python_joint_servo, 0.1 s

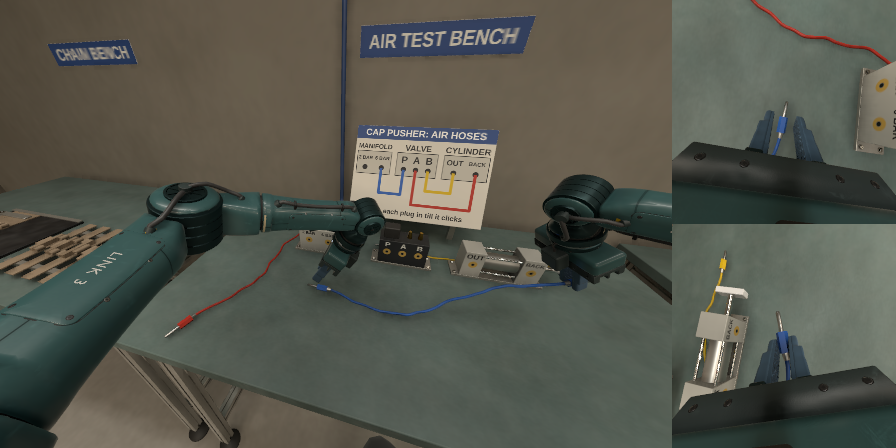R joints 112 54 -115 96 -106 94 -66, 509 -399 145, 14 -49 -86, -96 -27 0, 14. L joints 94 10 -105 73 80 -102 144, 529 120 69, 7 50 -86, 99 -13 0, 28. Torso joints 371. Base. Camera 118 14 472, 84 14 -52, 16 -99 0
right.servo_j([1.952, 0.941, -2.002, 1.684, -1.852, 1.648, -1.153])
right.gripper.move(0.014)
left.servo_j([1.637, 0.176, -1.835, 1.276, 1.400, -1.784, 2.517])
left.gripper.move(0.028)
torso.move(0.371)
base.move(0.000, 0.000, 0.000)

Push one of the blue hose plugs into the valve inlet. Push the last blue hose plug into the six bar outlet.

right.servo_j([1.954, 0.941, -2.002, 1.684, -1.851, 1.649, -1.154])
right.gripper.move(0.000)
left.servo_j([1.620, 0.151, -1.864, 1.243, 1.405, -1.754, 2.528])
torso.move(0.370)
